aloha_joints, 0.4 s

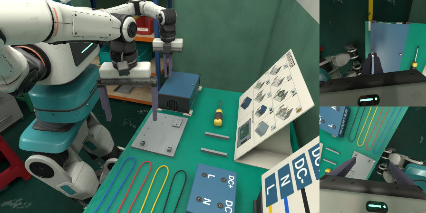R joints 142 45 -127 129 -60 73 -27, 328 -186 189, 0 0 -100, -100 -7 0, 128. L joints 99 55 -95 115 -84 90 147, 408 235 121, 0 0 -100, 100 -5 0, 8. Torso joints 325. Base. Camera 474 -690 579, -10 82 -57, 99 10 -3
[1.723, 0.966, -1.653, 2.014, -1.474, 1.572, 2.565, 0.06, 2.479, 0.783, -2.212, 2.250, -1.040, 1.272, -0.463, 1.00, 0.325, 0.000, 0.000, 0.000]

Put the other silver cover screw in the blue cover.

[1.702, 0.960, -1.665, 2.007, -1.492, 1.559, 2.598, 0.00, 2.479, 0.782, -2.212, 2.249, -1.039, 1.272, -0.463, 1.00, 0.325, 0.000, 0.000, -0.001]
